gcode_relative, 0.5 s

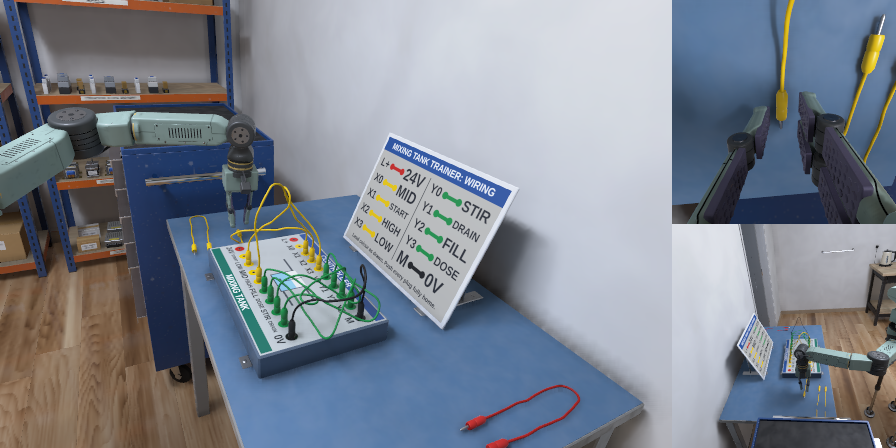R 830 22 61, 1 11 -99, -91 41 4, 25. Base. Camera 235 -882 560, 67 61 -43, 70 -72 6

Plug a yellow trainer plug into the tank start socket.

G91 G1 X0.5 Y0.0 Z-38.5 A0.2 B-0.3 C-0.5 S24.7
